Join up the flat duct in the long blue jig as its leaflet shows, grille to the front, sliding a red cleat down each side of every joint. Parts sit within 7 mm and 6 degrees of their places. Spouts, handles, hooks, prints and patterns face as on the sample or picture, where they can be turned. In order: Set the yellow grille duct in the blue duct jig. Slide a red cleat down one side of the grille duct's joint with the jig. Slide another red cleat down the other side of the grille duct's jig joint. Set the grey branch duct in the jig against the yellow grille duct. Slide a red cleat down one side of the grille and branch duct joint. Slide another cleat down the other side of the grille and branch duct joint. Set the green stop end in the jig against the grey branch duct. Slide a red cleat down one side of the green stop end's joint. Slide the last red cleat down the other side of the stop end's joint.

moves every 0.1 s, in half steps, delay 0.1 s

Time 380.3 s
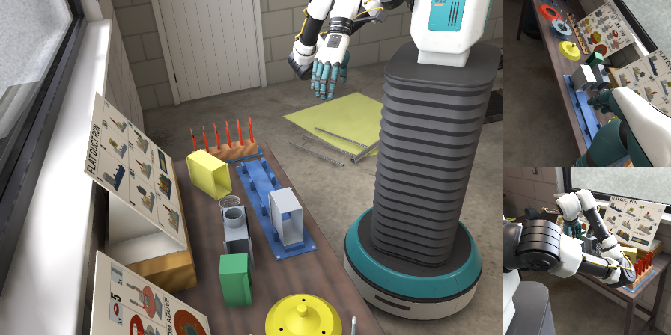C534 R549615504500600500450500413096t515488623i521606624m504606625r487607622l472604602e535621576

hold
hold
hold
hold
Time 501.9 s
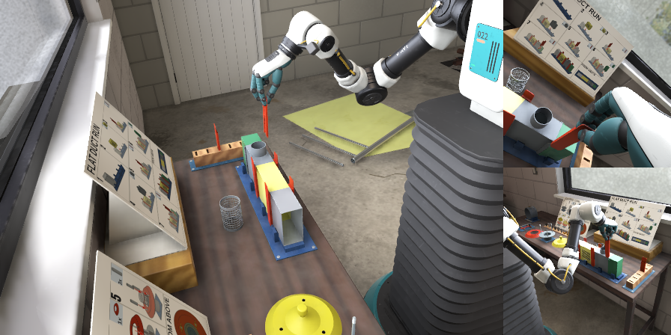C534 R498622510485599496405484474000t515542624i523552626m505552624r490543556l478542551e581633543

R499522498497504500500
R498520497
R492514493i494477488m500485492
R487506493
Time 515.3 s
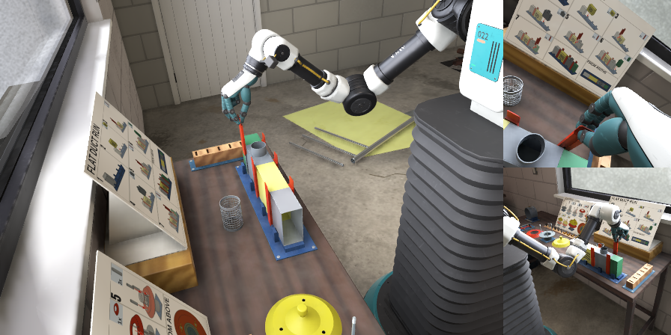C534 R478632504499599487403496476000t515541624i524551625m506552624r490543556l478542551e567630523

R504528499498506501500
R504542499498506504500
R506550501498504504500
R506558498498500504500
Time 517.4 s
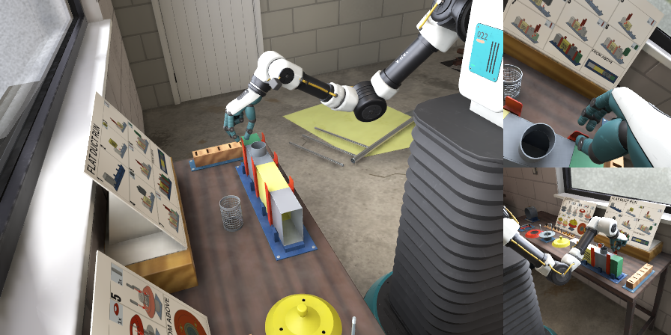C534 R478642504495599485403492479014t515532624i524562625m506561625r490541560l478541555e572635524

R512402457500496500500
R517408444500494500500i500504500r500501503
R518418442500494500500r500500502l500500502
R516438452
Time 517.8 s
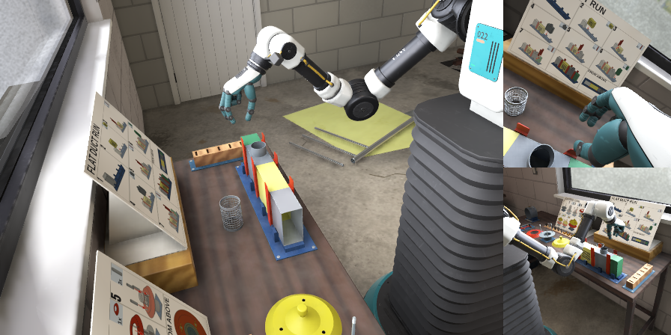C534 R480624495495599485403492476030t515525625i524569626m506570625r490541564l479539558e564630513

R511454466500496500500r500499501
R506474482r500499501
hold
hold
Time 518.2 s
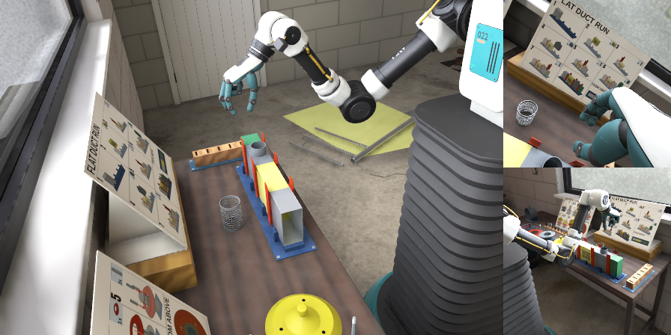C534 R482616490495599485404492474030t515524625i524570625m506570626r490540566l479539560e562628508

hold
hold
hold
hold
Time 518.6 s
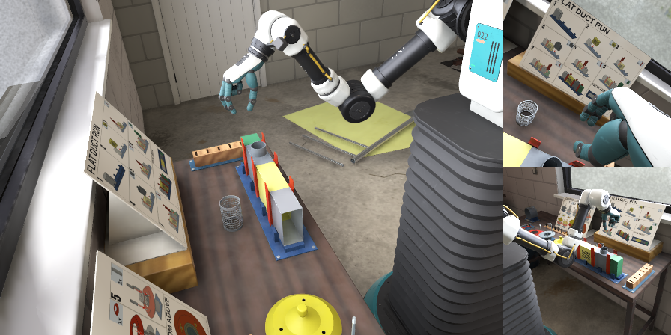C534 R482616490495599485404492474030t515524625i524570625m506570626r490540566l479539560e562628508

R503498498
hold
hold
hold
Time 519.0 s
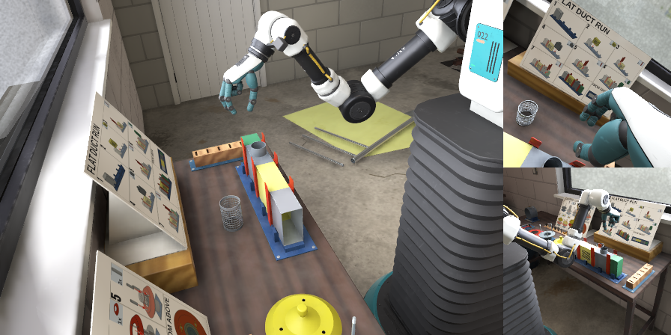C534 R482617490495599485404492474030t515524625i524570625m506570626r490540566l479539560e562628508

hold
hold
hold
hold
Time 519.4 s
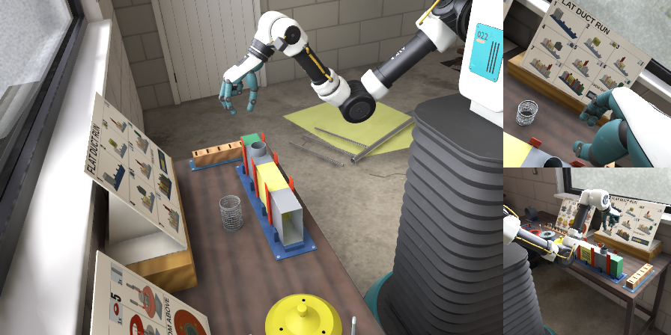C534 R482617490495599485404492474030t515524625i524570625m506570626r490540566l479539560e562628508

done
